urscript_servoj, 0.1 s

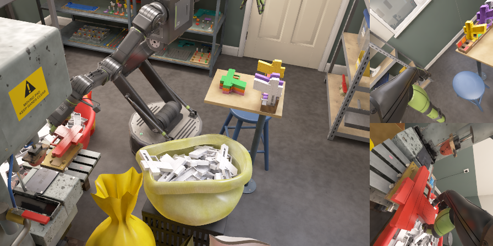R joints -17 53 78 65 -4 -83 8, 2 -850 71, -44 2 -90, -2 -100 -1, 28, tips 16 17 124, 16 75 125, 6 45 63, -10 43 55, -22 42 51. L joints 90 89 -60 132 85 -85 42, 364 338 262, 0 0 -100, -100 0 0, 96, tips 15 12 123, 21 -106 124, 4 -106 125, -13 -107 122, -28 -104 102. Torso joints 333. Base. Camera 899 -1493 975, -34 68 -65, 88 48 4
servoj([-0.3037, 0.9233, 1.3577, 1.1351, -0.0691, -1.4454, 0.1330]) # right
rq_move(180) # right
set_thumb([0.016, 0.017, 0.124]) # right
set_index([0.016, 0.075, 0.125]) # right
set_middle([0.006, 0.045, 0.063]) # right
set_ring([-0.010, 0.043, 0.055]) # right
set_little([-0.022, 0.042, 0.051]) # right
servoj([1.5701, 1.5574, -1.0469, 2.2958, 1.4835, -1.4855, 0.7405]) # left
rq_move(0) # left
set_thumb([0.015, 0.012, 0.123]) # left
set_index([0.021, -0.106, 0.124]) # left
set_middle([0.004, -0.106, 0.125]) # left
set_ring([-0.013, -0.107, 0.122]) # left
set_little([-0.028, -0.104, 0.102]) # left
set_torso([0.333])
set_base([0.000, 0.000, 0.0000])

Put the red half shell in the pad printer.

servoj([-0.2986, 0.9345, 1.3528, 1.1090, -0.0690, -1.4304, 0.1354]) # right
rq_move(220) # right
set_thumb([0.017, 0.040, 0.120]) # right
set_index([0.018, 0.052, 0.119]) # right
